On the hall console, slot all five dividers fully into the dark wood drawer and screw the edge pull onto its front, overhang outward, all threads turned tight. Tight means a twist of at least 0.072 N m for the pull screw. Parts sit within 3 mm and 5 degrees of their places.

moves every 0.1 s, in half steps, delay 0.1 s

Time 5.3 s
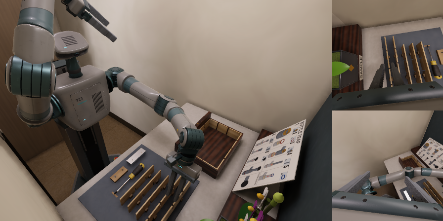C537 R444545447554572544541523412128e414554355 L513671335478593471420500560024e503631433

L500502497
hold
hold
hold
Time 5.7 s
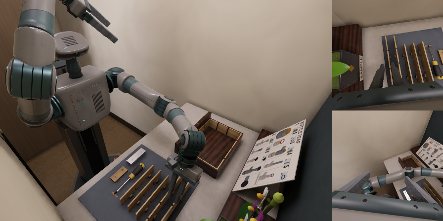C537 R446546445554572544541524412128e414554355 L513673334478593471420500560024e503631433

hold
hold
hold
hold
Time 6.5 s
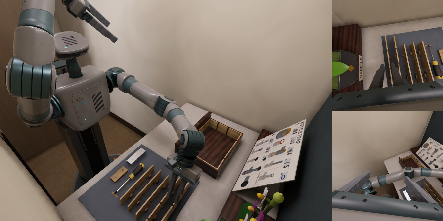C537 R446545446554572544541524412128e414554355 L513674334478593471420500560024e503632433

L494594506
L494598506
L494592506
L496584504
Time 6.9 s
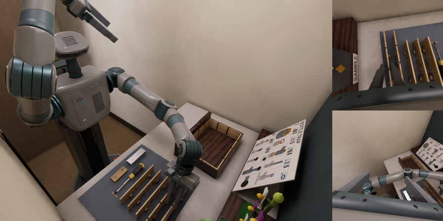C537 R446545446554572544541524412128e414554355 L512688334478593471420500560024e504640435

L496570504
L497554503
L497534503
L499516501500500500476
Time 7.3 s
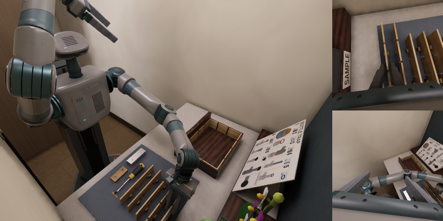C537 R446545446554572544541524412128e414554355 L512700335478593471420500560024e503647436

hold
hold
hold
L497496503
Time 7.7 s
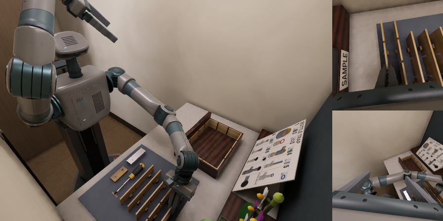C537 R446545446554572544541524412128e414554355 L512703335478593471420500560005e503648436

L497486503
L499468504
L500436503
L500406503
L501380504
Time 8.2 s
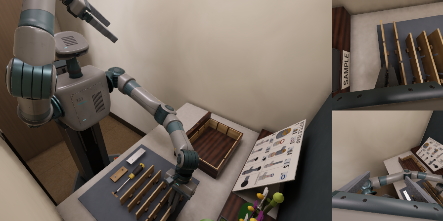C537 R446546445554572544541524412128e414554355 L512699335478593471420500560005e504647436

L507368516
L525374540
L548394570e539458543
L573428602500502500500
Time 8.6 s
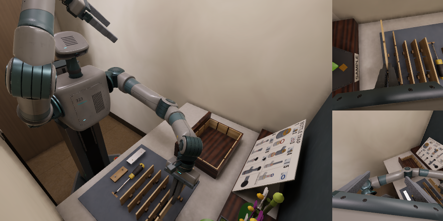C537 R445545445554572544541524412128e414554355 L513680336479593471420500560005e506636436

L589460623
L597482634
L600494637503502500500
L600496637503504500500
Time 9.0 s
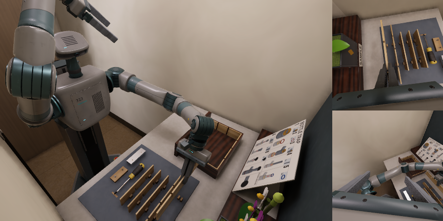C537 R446545446554572544541524412128e414554355 L527671354479593471420501561005e516634451

L600498637
L600498637
L598498639501502499500
L600498637501502499500
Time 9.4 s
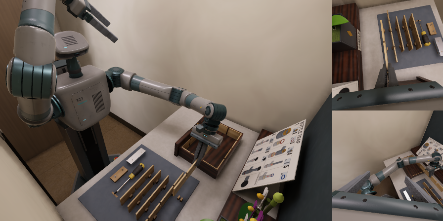C537 R446545446554572544541524412128e414554355 L543671376478593472421500562005e524635468

L600498637e521498582
L600498637501502499500e519496568
L600498637501502499500e515492564
L598496636503504497500e510482557
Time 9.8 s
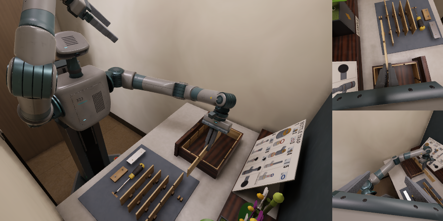C537 R446546446554572544541524412128e414554355 L560671398478594472422500563005e529635483

L597498634e509476550
L591502626
L582510613501502499500
L557520581
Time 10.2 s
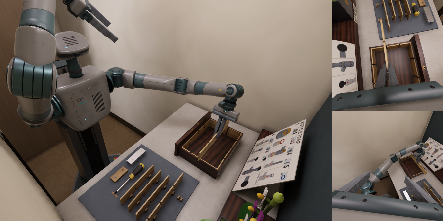C537 R446545446554572544541524412128e414554355 L576671420478594474423500564005e530632493

L532528547
L511524520
hold
hold
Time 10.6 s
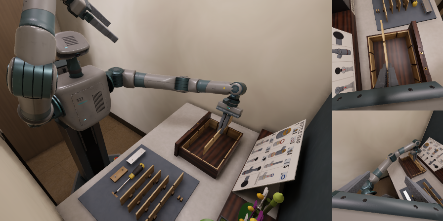C537 R446546446554572544541524412128e414554355 L584675431478594474424500565005e531632496

hold
hold
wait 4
L494496497
hold
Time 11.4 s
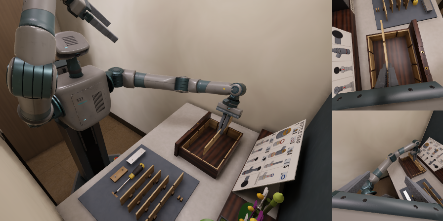C537 R446546446554572544541524412128e414554355 L584676431478594474424500565005e531632496

hold
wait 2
L496504499
L494514497
L494528497
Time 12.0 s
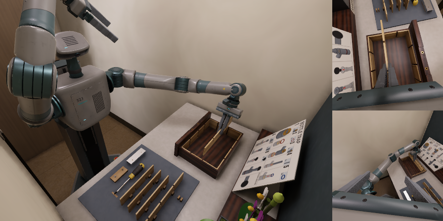C537 R446546446554572544541524412128e414554355 L584676430478594474424500565005e531632496

L494538497
L494540500
L494534500
L496524501501500499500
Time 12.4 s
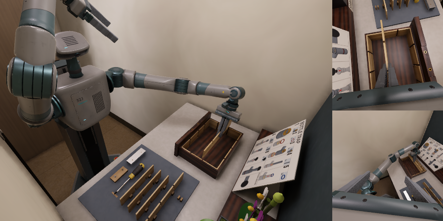C537 R446546446554572544541524412128e414554355 L584682430478594474424500565005e530635496

L497514500
L497506500501498499500
L497502497
L500502497
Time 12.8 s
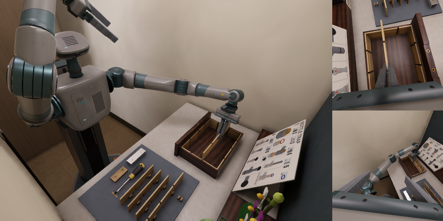C537 R446545446554572544541524412128e414554355 L584685430478594475424500565005e530637497

L500500497500498500500
L497502497
L494506497
L492508497497500500500
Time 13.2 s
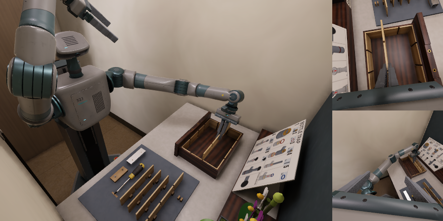C537 R446546446554572544541524412128e414554355 L584686430478594475423500564005e530637496

L492508497
L492504497499500501500
L490502498499498501500
hold
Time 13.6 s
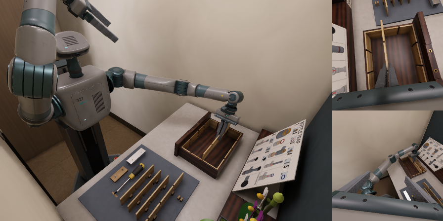C537 R446546446554572544541524412128e414554355 L584687430478594473423500564005e530639497

L490500498
L493502498
L493506498499500501500
L496510499
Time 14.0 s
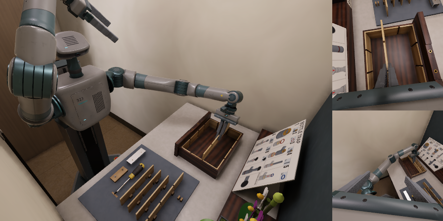C537 R446546446554572544541524412128e414554355 L584687430478594473423500563005e530639498

L496512499
L496508499499500501500
L496502499
hold
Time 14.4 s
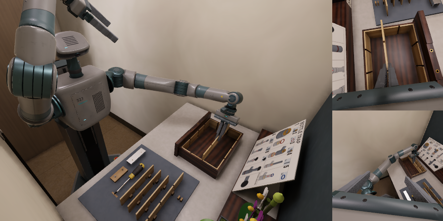C537 R446546446554572544541524412128e414554355 L584689430478593472423500563005e530640498

hold
L496512499
L496526499
L496544499
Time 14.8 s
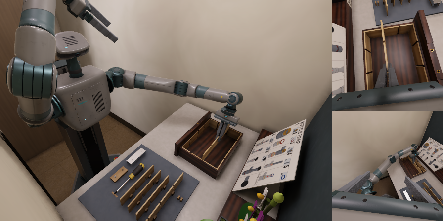C537 R446545446554572544541524412128e414554355 L584690430477593472423500563005e530640498

L496552499
L496552499
L496546499
L496534499
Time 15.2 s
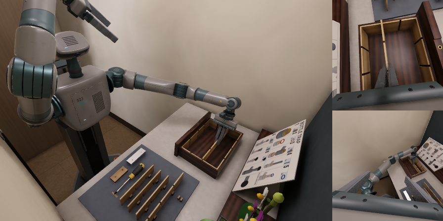C537 R446546446554572544541524412128e414554355 L584699430477593472423500563005e530644498

L494524500
L496514499
L496504499
hold
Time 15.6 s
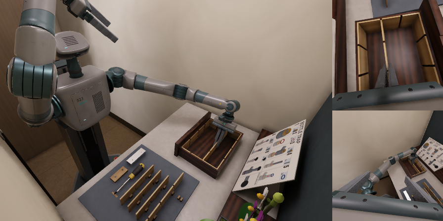C537 R446546446554572544541524412128e414554355 L584703430477593472423500563005e529646498

hold
hold
L496500499500500500516
hold
hold
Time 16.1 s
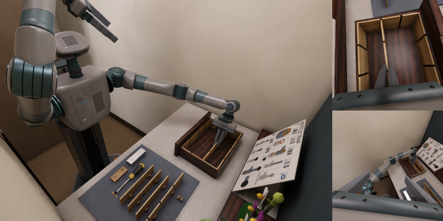C537 R446546446554572544541524412128e414554355 L584703430477593472423500564021e529646498

hold
L496488501
L496474501
L497448500
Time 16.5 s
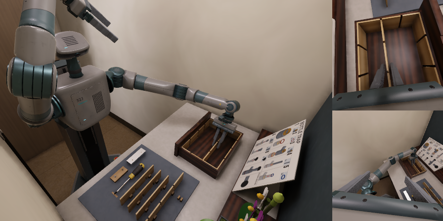C537 R446545446554572544541524412128e414554355 L584703430477593472423500563021e529647498

L497416500
L487394490
L471384473
L446402447
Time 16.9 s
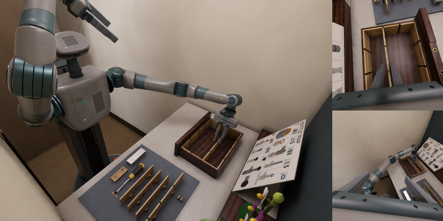C537 R446546446554572544541524412128e414554355 L583690429477593472423500563021e530641498

L418434418
L398466395501498501503
L389486385
L384494381499498501500
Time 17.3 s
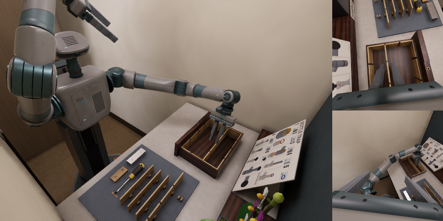C537 R446545446554572544541524412128e414554355 L571680416478593472422500563024e530638496

L383496382e488530442
L382496381499498501500
L384496381
L384498381
